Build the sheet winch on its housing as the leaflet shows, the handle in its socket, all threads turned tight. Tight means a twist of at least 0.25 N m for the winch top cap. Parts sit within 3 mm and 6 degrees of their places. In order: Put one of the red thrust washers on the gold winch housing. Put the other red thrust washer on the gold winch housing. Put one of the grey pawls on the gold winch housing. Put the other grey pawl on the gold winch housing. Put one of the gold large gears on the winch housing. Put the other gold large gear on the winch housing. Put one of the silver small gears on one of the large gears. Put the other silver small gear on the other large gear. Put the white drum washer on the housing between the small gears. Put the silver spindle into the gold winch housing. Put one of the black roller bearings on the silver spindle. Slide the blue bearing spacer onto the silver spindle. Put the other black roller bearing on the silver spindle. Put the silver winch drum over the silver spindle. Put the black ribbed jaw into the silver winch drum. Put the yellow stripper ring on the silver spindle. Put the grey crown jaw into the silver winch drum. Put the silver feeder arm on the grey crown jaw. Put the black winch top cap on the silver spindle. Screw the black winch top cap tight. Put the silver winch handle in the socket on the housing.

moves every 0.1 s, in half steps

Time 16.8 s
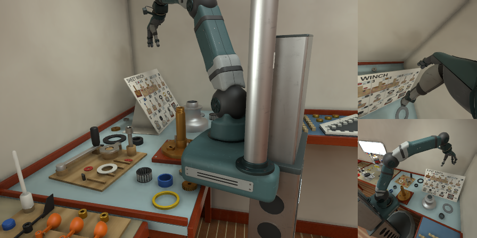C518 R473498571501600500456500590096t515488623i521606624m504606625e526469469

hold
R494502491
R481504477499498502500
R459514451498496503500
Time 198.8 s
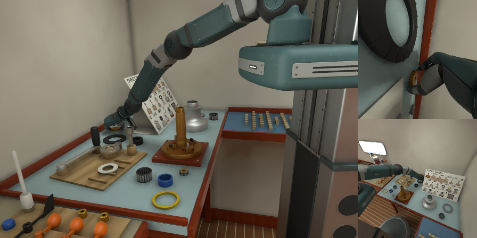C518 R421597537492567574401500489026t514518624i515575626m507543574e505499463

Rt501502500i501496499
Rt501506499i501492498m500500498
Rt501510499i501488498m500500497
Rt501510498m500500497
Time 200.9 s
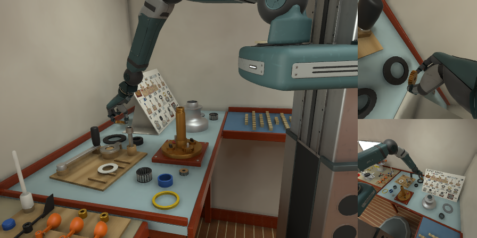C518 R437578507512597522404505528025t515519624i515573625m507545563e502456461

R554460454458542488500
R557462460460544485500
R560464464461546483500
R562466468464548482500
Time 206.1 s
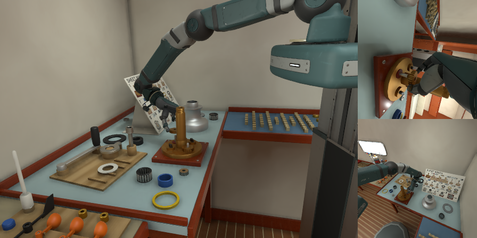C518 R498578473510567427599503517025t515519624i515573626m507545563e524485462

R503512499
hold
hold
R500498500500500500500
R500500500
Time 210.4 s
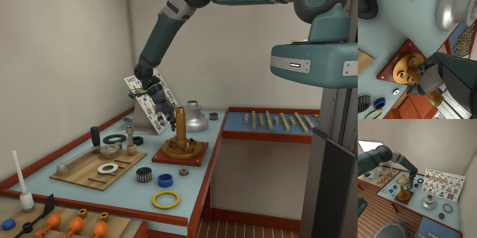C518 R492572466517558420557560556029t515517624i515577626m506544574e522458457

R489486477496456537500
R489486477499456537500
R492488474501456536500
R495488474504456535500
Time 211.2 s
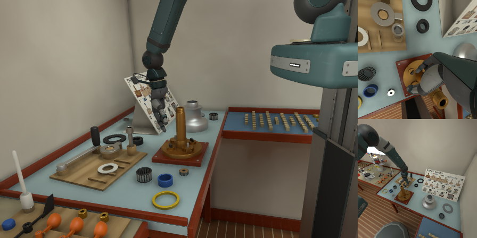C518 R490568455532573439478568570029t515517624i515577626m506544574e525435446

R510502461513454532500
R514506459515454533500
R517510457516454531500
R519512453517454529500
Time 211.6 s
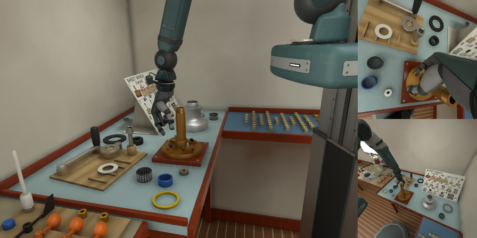C518 R493569447531586458441552562029t515517624i515577626m506544574e527428440

R522516453517454529500
R525520452520454529500
R525524452521454527500
R525526452520454524500
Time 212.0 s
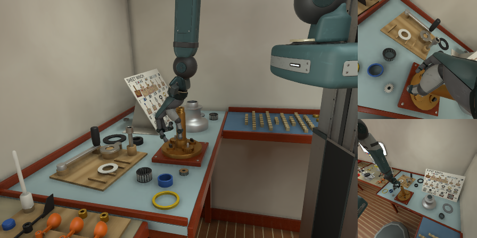C518 R497574438523595481415529543029t515517624i515577626m506544574e525428435

R527530453521452523500
R526532455524452522500
R525532456525452520500
R524532458526452519500
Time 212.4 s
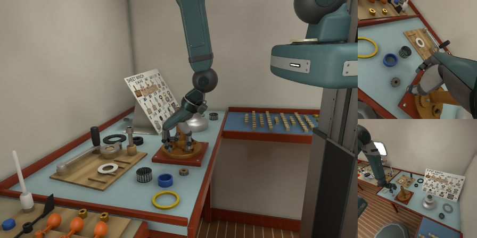C518 R502580430511599504401510514029t515517624i515577626m506544574e518437430

R520530463524456517500
R516528470520464513500
R510522480514476508500
R504510490
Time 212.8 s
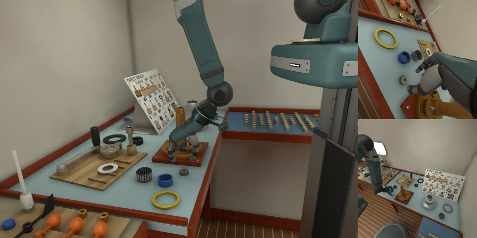C518 R505586425498598520401501488029t515517624i515577626m506544574e513448425

hold
hold
R500500500
R500508500
R500522500
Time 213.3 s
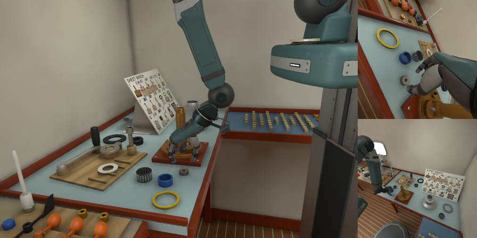C518 R506587425498598521401500488029t515517624i515577626m506544574e512449424

R500534500
R500536500
R503534499
R501528498
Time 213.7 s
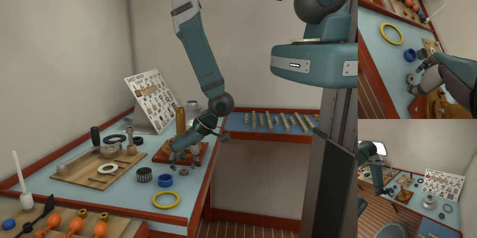C518 R506594425498598520401500488029t515517624i515577626m506544574e510457425

R500520500
hold
hold
Rt500505500i500495500
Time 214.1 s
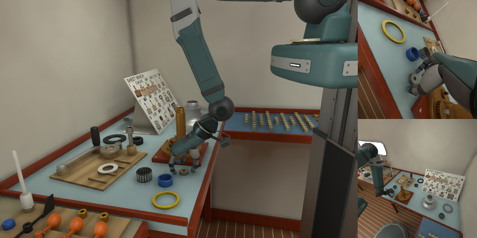C518 R506596424497598520401500488029t515517624i515577626m506544574e509459425

hold
Ri500494500
Rt500504500i500494500
Rt500504500i500494500
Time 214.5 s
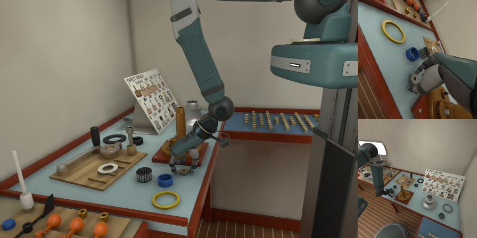C518 R505596424497598520401500488021t515522624i515572626m506544574e510459425

Rt500504500i500493500
Rt500504500i500493500
Rt500504500i501492499
Rt500499500i501491499
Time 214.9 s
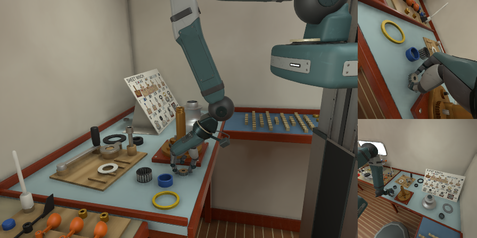C518 R505596424497598520401500488016t515525625i514568626m506544574e510459425

Rt500503499i501493498
Rt501507499i502491498m500500498
Rt502513497i502489497m500500497
Rm500500497
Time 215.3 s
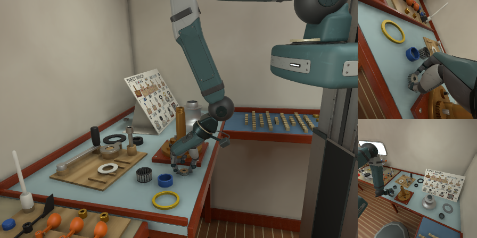C518 R506596425497598520401500488015t515525624i515565626m507544572e510459425

Rt501512497m500500497
Rt501511498m500500497
hold
Rm500500497
hold
R502490501m500500497
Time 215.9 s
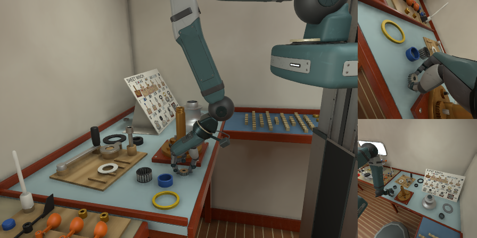C518 R506596425497598520401500488015t515525624i515565626m507544567e510459425

R502476501
R501462503t501510498i501491498m500500497
R501456510500502500500t501507499i500494499m500501498
R504454528500510500500t501508498i501493498
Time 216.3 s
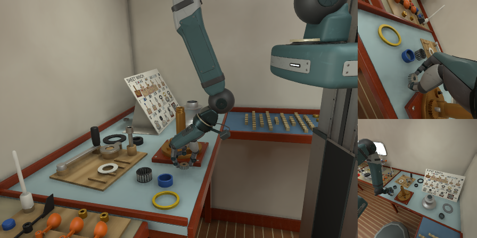C518 R506589425498598521401500488015t515525625i515566626m507544564e511452425

R506456551499516502500t501509498i501491498
R510456579502524501500t501510498i501490498
R513456597500530500500t501511497i501489497m500500499
R513466597500530500500i502488497
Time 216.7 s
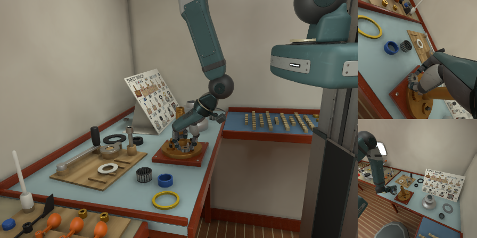C518 R508580440501598521400500505015t515526624i515566626m507545563e518442437

R512482583500526500500
R507496554501516498500
R504504528501508498500
Rt501508499i501492498
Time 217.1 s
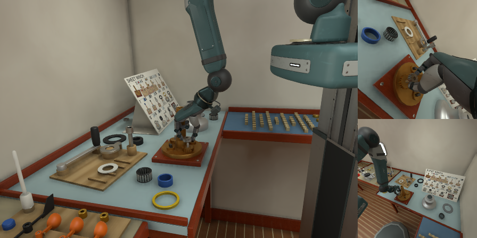C518 R509578451504598520402500518015t515525624i515566626m507545563e523439446

R502502504t501505499i501495499m500500501
Rm500500502
Rm500500503
R500502500
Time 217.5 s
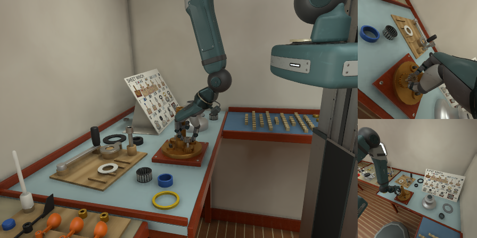C518 R510578452504598520402500518016t516525624i515566626m507545564e523439446

R501508498
R501512498
R501514498
R498512499
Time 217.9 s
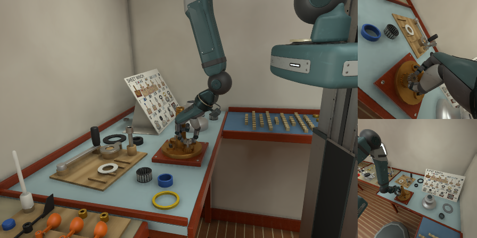C518 R510581452504598520402500518016t516525624i515566626m507545566e522442447

Rm500499501
R500502500
hold
hold
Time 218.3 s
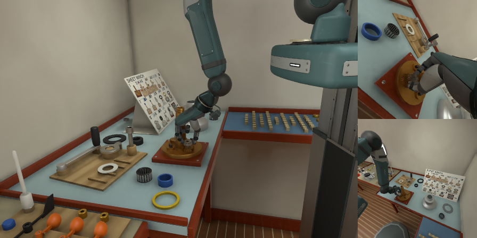C518 R510582452504598520402500518015t516525624i515566626m507544566e522443447

R500504500
R500510500
R500514500
R500514500
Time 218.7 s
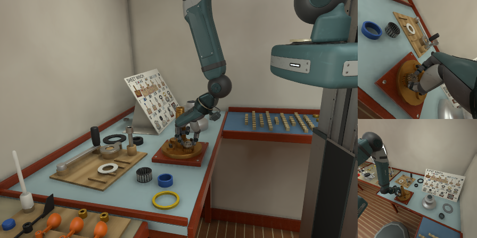C518 R510583452504598520402500518015t516525624i515566626m507544566e521445447

hold
hold
hold
Rt501505499i500496499
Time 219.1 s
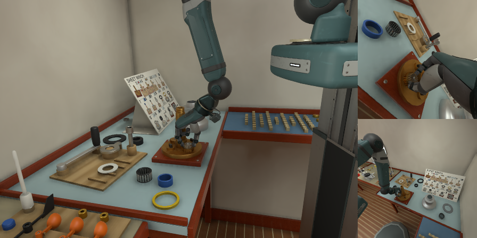C518 R510584452504598520402500518015t516525624i515566626m507544566e520446447

Rt500502500i500499500
Rt500499500i500501500
Rt500497500i500503500
Rt500495500i500505500
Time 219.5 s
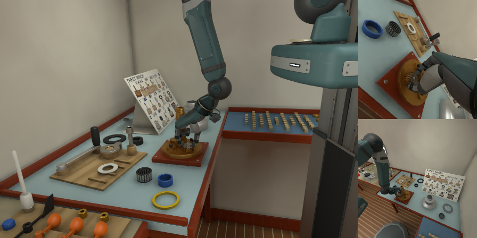C518 R510584452504598520402500518019t516523624i515569626m507544566e520446447

Rt500494500i500508500m500500502
Rt500498500i500505499m500500505
Rm499500506
R500498500m499500505
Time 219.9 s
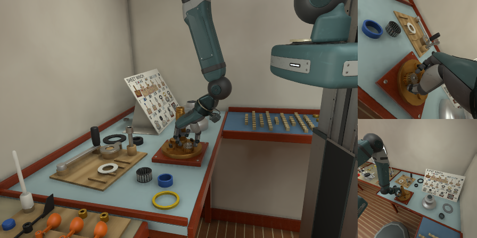C518 R510584452504598520402500518025t516519624i515574625m506543572e520446447

R498486499
R498470499500500500500i500499500
R498452496498500499500m500500501
R493438493498500496500
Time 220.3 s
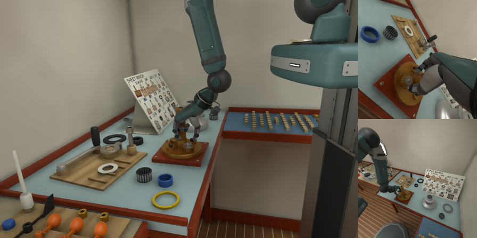C518 R509577451504598520402501518024t516520624i515574625m506543574e523439446

R480420487490500489500
R468406480485502482500
R460394470481502477500
R455388465482500475500
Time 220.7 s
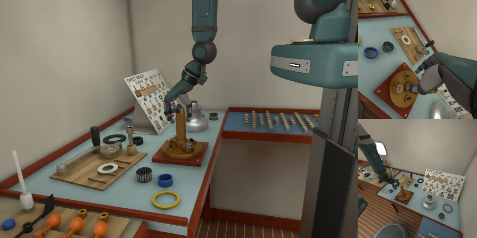C518 R503557446517598509403515517024t516520624i515574625m506543574e535417436

R458392462485500479500
R459400463487498483500
R470424469493498489500
R480450478497498493500
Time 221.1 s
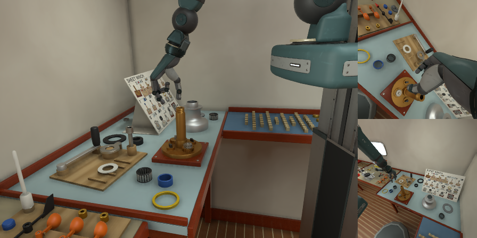C518 R496539440527596503405526515024t516520624i515574625m506543574e549403426

R492478490498498496500
hold
R498500499
hold
hold
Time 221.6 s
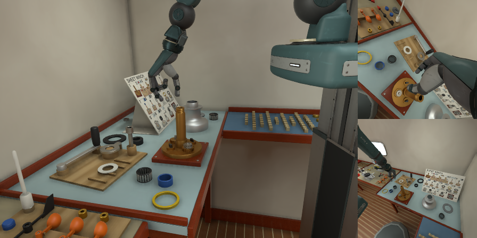C518 R496537439528596502405528514024t516520624i515574625m506543574e551402425

hold
Rt504502500i500504500m500500501
Rt528516498i500519499m500501514
Rt548537485i503546490m498530546
Rt546556468i508554480m497582544
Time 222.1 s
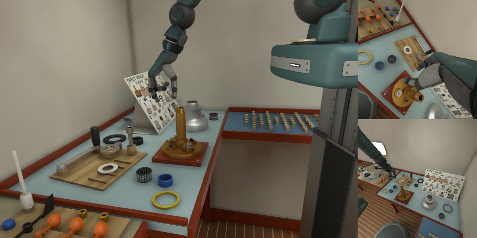C518 R496537439528596502405528514022t544534622i516596624m505546595e551402425

Rt519563457i509543478m499601513
Rt491552461i508521485m501575485
Rt484529479i504509492m501531482
Rt489510493i502502498m500506495
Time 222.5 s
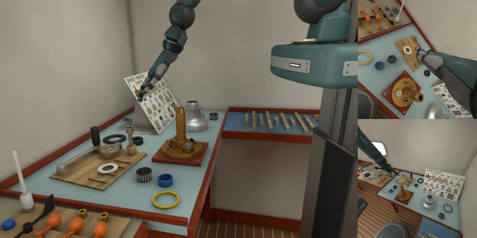C518 R496537439528596502405528514027t561601575i526638602m504647609e551402425

Rt498496507i502494505m500475514
Rt494488514i503484513m501420512
Rt486482516i503480515m501398472
Rt477482512i501479513m501426444
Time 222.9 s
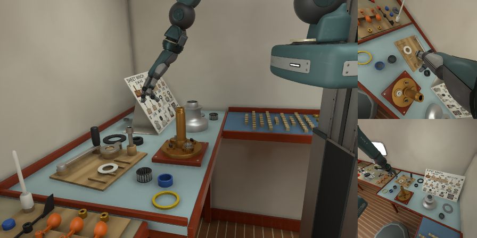C518 R496537439528596502405528514000t551592589i529625613m505567618e551402425

Rm500472450
Rt491493503i500492504
Rt498497500m500500493
Rt500497501m500501495
